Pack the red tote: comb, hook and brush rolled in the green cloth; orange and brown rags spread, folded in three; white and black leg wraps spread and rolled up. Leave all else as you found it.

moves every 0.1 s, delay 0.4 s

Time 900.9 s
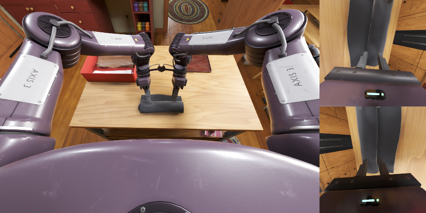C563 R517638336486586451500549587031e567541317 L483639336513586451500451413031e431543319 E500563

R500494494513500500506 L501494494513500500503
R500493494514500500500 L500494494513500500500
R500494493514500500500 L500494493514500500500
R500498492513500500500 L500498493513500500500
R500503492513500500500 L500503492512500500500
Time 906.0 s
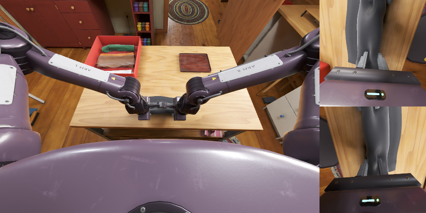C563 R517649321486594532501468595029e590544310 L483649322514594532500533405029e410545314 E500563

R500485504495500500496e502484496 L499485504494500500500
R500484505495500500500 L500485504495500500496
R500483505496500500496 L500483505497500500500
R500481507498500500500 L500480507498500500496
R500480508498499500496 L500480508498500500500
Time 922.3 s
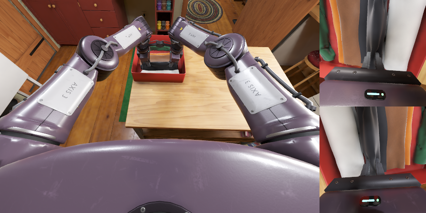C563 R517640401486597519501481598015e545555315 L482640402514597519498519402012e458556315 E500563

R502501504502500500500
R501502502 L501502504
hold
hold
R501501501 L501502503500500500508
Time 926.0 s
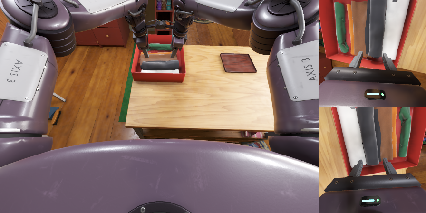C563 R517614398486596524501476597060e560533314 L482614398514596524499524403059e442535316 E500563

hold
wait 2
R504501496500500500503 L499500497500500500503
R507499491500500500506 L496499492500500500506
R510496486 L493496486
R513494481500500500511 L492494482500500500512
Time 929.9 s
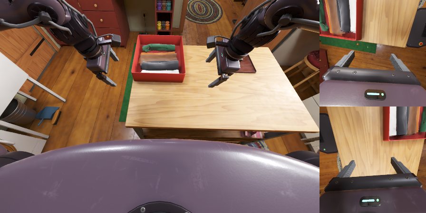C563 R551594339486596524501476597108e618525276 L451594341515596524499524403108e384524282 E500563

hold
hold
hold
hold
hold
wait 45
done
